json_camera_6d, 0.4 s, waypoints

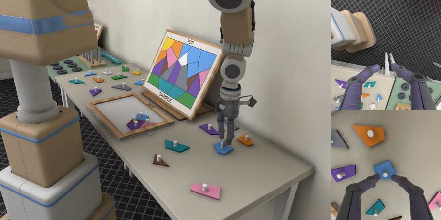R 186 91 904, -2 89 45, 14 45 -88, 23, tips 0 -20 146, 0 19 146. L -655 -258 1268, -2 89 45, -74 -32 59, 25, tips 0 21 146, 0 -21 146. Base. Camera 528, 2 -89 -45
{"right": {"position": [0.186, 0.091, 0.904], "rotation": [0.989, -0.045, 0.138, 0.143, 0.452, -0.881], "gripper": 0.023, "thumb": [0.000, -0.020, 0.146], "index": [0.000, 0.019, 0.146]}, "left": {"position": [-0.655, -0.258, 1.268], "rotation": [-0.668, 0.320, -0.672, -0.744, -0.317, 0.588], "gripper": 0.025, "thumb": [0.000, 0.021, 0.146], "index": [0.000, -0.021, 0.146]}, "base": [0.000, 0.000, 0.000]}

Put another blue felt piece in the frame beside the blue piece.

{"right": {"position": [0.184, 0.105, 0.913], "rotation": [0.989, -0.045, 0.138, 0.143, 0.452, -0.881], "gripper": 0.023, "thumb": [0.000, -0.021, 0.146], "index": [0.000, 0.019, 0.146]}, "left": {"position": [-0.655, -0.258, 1.267], "rotation": [-0.668, 0.320, -0.672, -0.744, -0.317, 0.588], "gripper": 0.025, "thumb": [0.000, 0.021, 0.146], "index": [0.000, -0.021, 0.147]}, "base": [0.000, 0.000, 0.000]}
